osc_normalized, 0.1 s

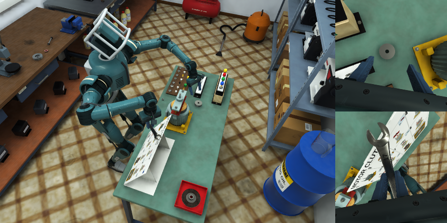R 427 -298 1100, -1 0 -100, -66 -75 0, 17. L 573 278 889, 33 -20 -92, -53 -85 -1, 76. Base. Camera 730 -1039 2150, -18 63 -76, 95 32 4

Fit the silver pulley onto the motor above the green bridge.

[0.000, 0.000, 0.000, 0.000, 0.000, 0.000, 1.00, 0.013, -0.019, -0.092, -0.009, -0.039, 0.215, -0.38, 0.000, 0.000, 0.000]
